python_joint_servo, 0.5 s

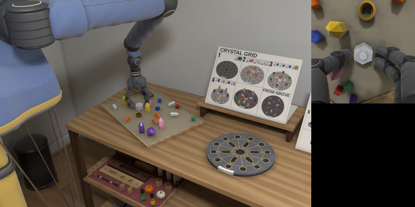R joints 88 7 -128 87 -52 0 37, 731 39 41, -1 -1 -100, -68 73 0, 51, tips 0 -38 176, 15 36 178, -15 36 178. Torso joints 903. Base. Camera -411 -1238 981, 62 62 -48, 68 -73 -7
arm.servo_j([1.540, 0.127, -2.239, 1.510, -0.908, 0.007, 0.643])
arm.gripper.move(0.051)
arm.move_thumb(0.000, -0.038, 0.176)
arm.move_index(0.015, 0.036, 0.178)
arm.move_middle(-0.015, 0.036, 0.178)
torso.move(0.903)
base.move(0.000, 0.000, 0.000)

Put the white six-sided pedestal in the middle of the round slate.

arm.servo_j([1.534, 0.126, -2.240, 1.506, -0.905, 0.002, 0.641])
arm.gripper.move(0.043)
arm.move_thumb(0.000, -0.034, 0.176)
arm.move_index(0.015, 0.032, 0.178)
arm.move_middle(-0.015, 0.032, 0.178)
